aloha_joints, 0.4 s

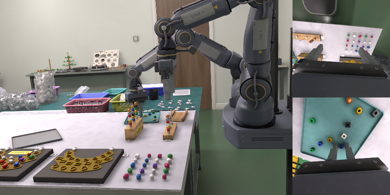R joints -22 63 -33 65 11 59 54, 609 -148 874, 0 0 -100, 82 58 0, 23. L joints -6 0 -14 105 -21 73 -2, 363 330 1079, 0 0 -100, 0 100 0, 110. Torso joints 525. Base. Camera 208 1390 1297, 22 -95 -21, -98 -20 -8
[-0.098, 0.007, -0.239, 1.826, -0.362, 1.277, -0.041, 1.00, -0.383, 1.100, -0.571, 1.128, 0.186, 1.029, 0.949, 0.21, 0.525, 0.000, 0.000, 0.000]

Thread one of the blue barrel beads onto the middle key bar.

[-0.098, 0.007, -0.239, 1.826, -0.362, 1.277, -0.041, 1.00, -0.383, 1.100, -0.572, 1.129, 0.186, 1.028, 0.950, 0.00, 0.525, 0.000, 0.000, 0.000]
